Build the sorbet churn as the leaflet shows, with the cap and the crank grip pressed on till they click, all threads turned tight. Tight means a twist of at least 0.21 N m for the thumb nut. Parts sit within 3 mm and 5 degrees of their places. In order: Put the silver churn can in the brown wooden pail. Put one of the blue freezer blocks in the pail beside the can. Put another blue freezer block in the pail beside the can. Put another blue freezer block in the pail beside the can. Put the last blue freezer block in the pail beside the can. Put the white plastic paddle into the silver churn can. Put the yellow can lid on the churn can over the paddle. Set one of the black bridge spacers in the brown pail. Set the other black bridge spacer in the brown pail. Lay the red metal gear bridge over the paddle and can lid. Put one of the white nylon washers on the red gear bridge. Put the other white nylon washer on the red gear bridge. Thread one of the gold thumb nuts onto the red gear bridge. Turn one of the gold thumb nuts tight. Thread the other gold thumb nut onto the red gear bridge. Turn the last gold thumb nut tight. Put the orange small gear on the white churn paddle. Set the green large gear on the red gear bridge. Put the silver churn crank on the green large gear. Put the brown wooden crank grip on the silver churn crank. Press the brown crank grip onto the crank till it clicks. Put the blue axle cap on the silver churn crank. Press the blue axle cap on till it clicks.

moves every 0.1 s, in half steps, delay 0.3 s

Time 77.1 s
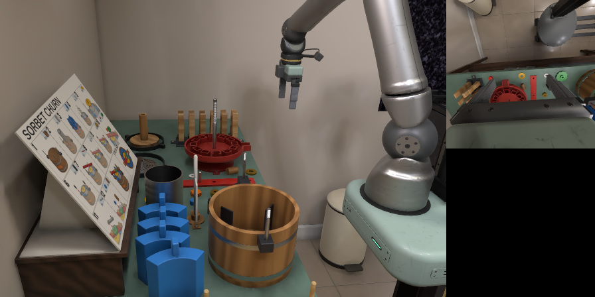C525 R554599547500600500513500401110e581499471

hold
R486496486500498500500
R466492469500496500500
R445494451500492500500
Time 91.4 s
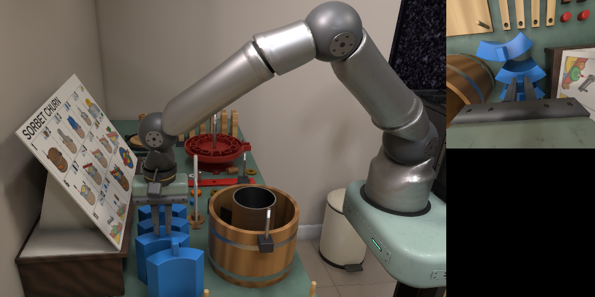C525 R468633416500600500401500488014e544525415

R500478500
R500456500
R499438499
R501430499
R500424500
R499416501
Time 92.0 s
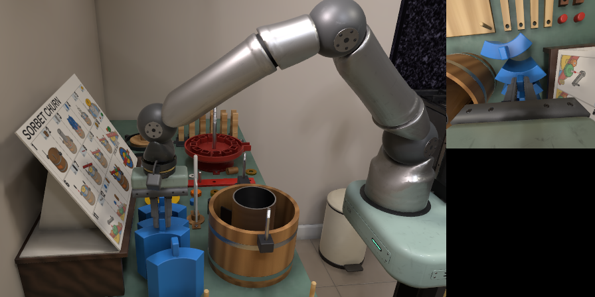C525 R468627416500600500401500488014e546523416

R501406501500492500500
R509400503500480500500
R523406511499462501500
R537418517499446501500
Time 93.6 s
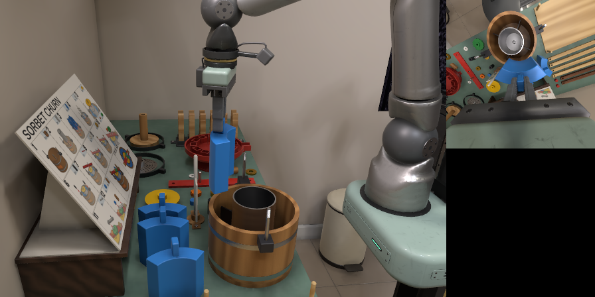C525 R498578430500600500487500401014e584496439

R500518500500492500500
hold
hold
hold
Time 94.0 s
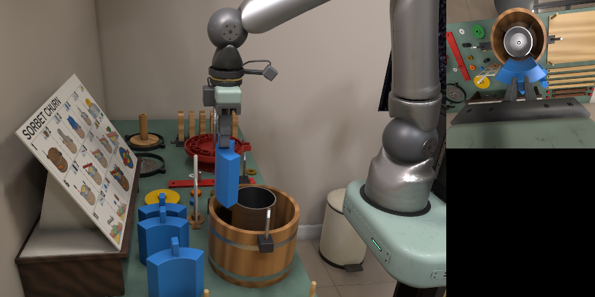C525 R500587431500600500512500401014e585496440

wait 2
R500516500
R500532500
R500538500
R501536501
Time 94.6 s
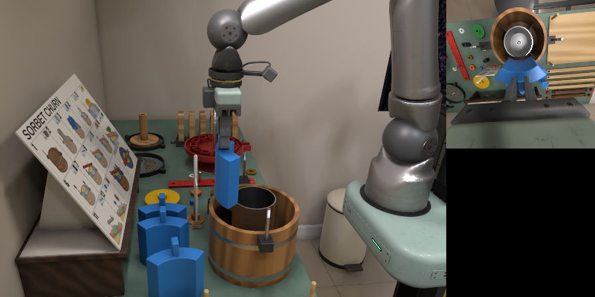C525 R500587431500600500512500401014e584496440

R500540500
R500550500
R500564500
R501576501e462516476
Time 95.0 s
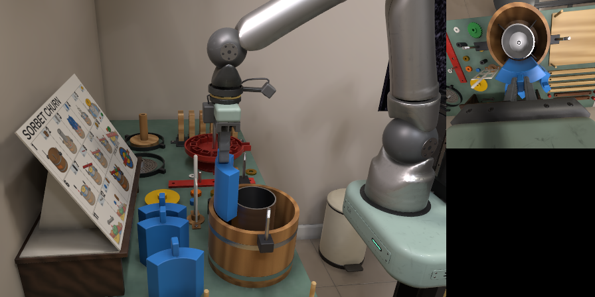C525 R500596431500600500512500401014e581497439

R500582500e457520475
R501582499
R501572501
R500558500
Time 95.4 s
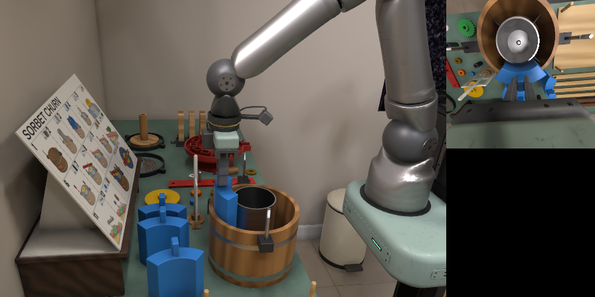C525 R500612431500600500512500401014e574499435

R500538500
R500522500
R501508501
hold
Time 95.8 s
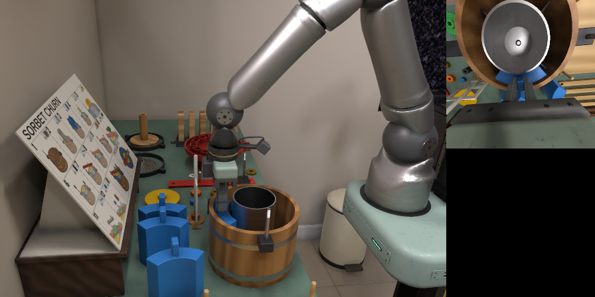C525 R500627431500600500512500401014e565504432

hold
R500502500500500500522
hold
hold
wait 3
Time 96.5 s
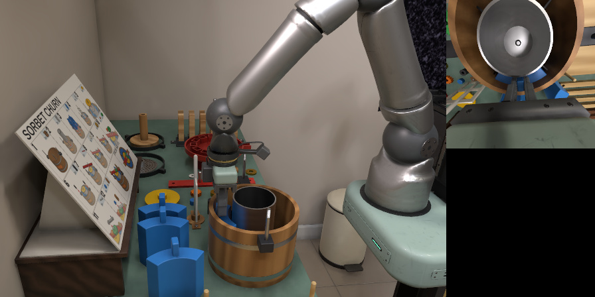C525 R500629431500600500512500401014e563505431

hold
hold
hold
hold
R500476500
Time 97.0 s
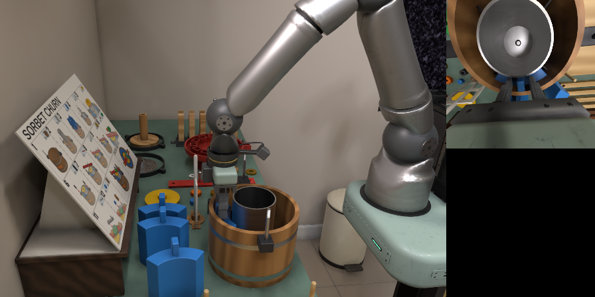C525 R500629431500600500512500401036e563505431

R500452500500502500500
R500432500500512500500
R496424499500524500500
R487422499500542500500
R476430499500556500500
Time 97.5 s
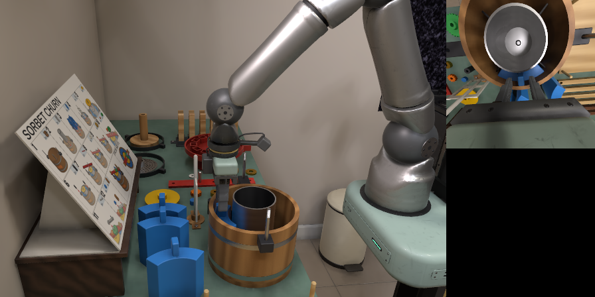C525 R500622431500600500510500401036e566503432

R459444499501562499500
R445454499499564499500
R432468498499564499500
R424480498500564500500
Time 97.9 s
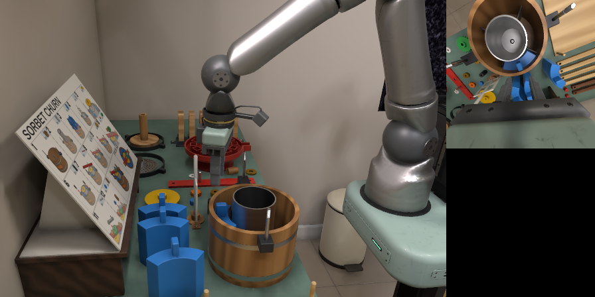C525 R496606431499600500475500403036e574500434

R421496498501564501500
R426508498500562500500
R439524499500562500500
R453540499500564500500
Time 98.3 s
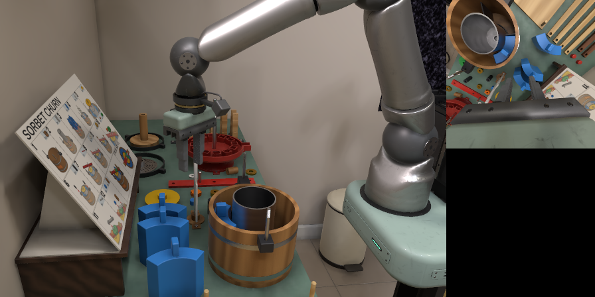C525 R480599430500600500432500427036e565505429

R470554499500560503500
R480562500500554503500
R492556500500534500500
R497542500500514500500
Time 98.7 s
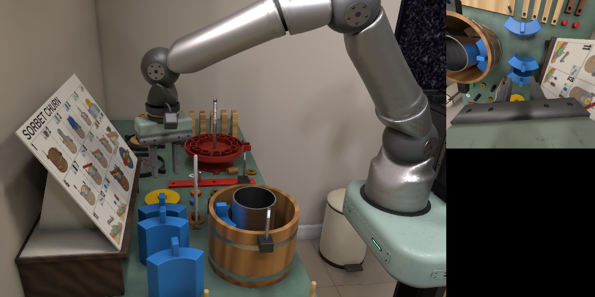C525 R468606430501600500406501467036e553514423

R501522501
hold
R500500500
hold
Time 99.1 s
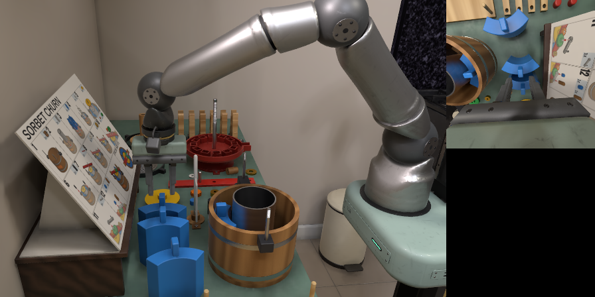C525 R466617430500600500401500489036e548520420

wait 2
R501520499
R501542499e487516487
R500556500
R501558499
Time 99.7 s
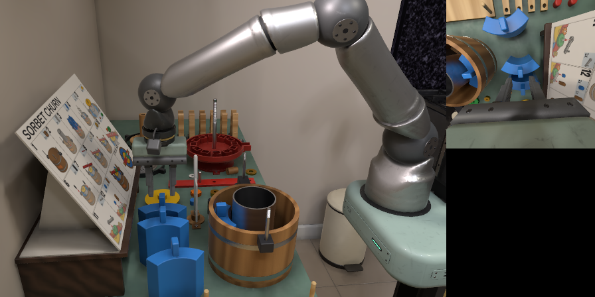C525 R466618430500600500401500488036e548520420

R501548501
R500532500
R500516500
hold
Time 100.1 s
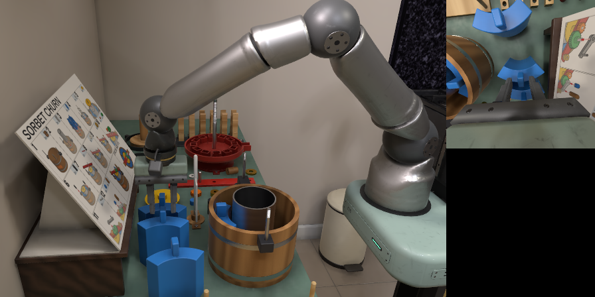C525 R467630430500600500401500488036e544524418

hold
R500498500500500500464
hold
R500500500
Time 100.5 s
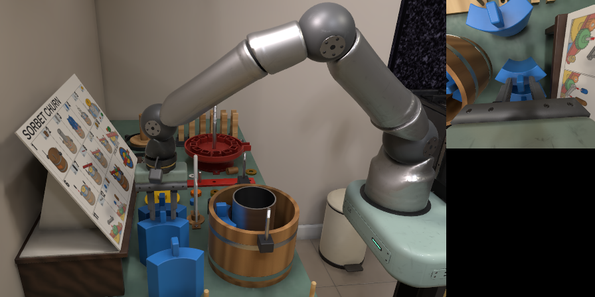C525 R467633430500600500401500488036e542526417

hold
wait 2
R500478500
R500456500
R500440500
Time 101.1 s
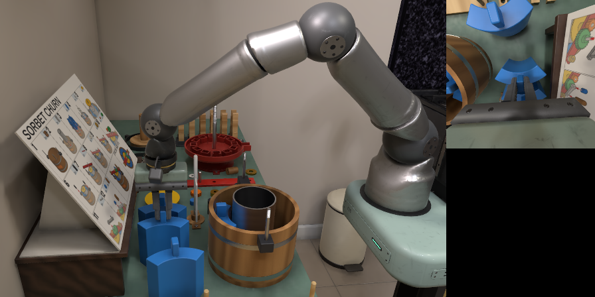C525 R467633430500600500401500488014e542526417

R501432499
R500424500
R501418501
R510410504
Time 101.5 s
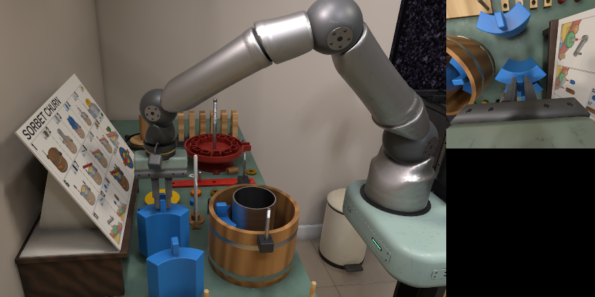C525 R467623429500600500401500488014e545523418

R518400507
R531400514
R545408520
R564424529
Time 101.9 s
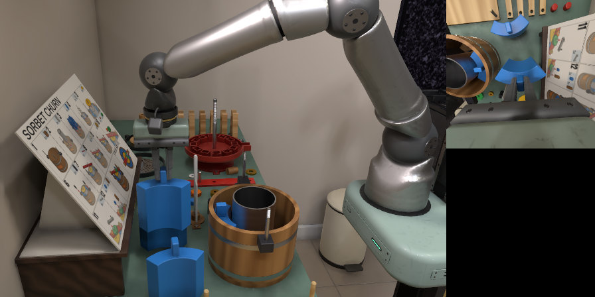C525 R468604430500600500401500488014e552516420

R578442535
R588464539
R595482540
R598492543
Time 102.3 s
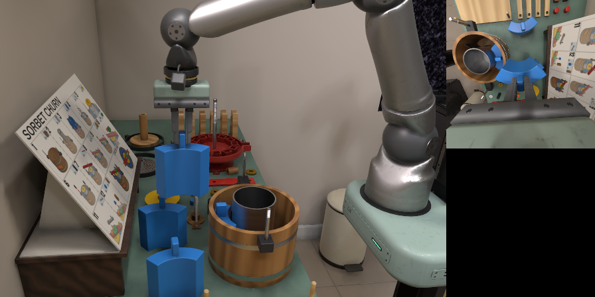C525 R480586435500600500401500488014e565505426

R596498545
R592504540
R584508535
R555516524
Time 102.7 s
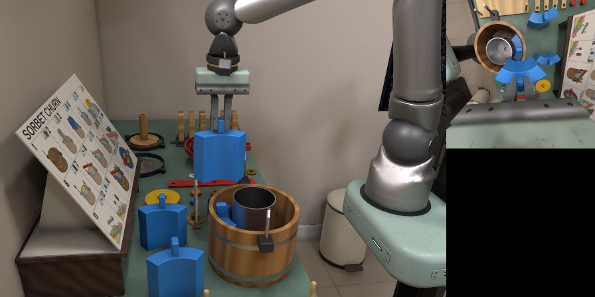C525 R501582445500600500401500488014e584496437

R527522513
R509516503
hold
hold
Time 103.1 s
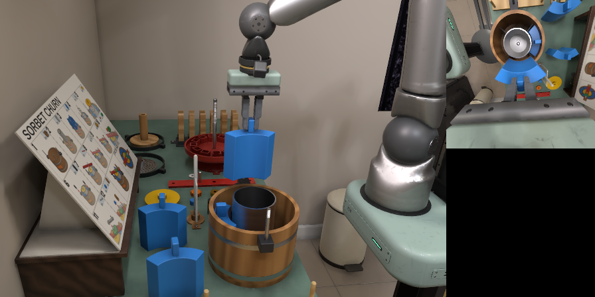C525 R516585451500600500401500488014e600492449

hold
hold
R500514500
R499532501
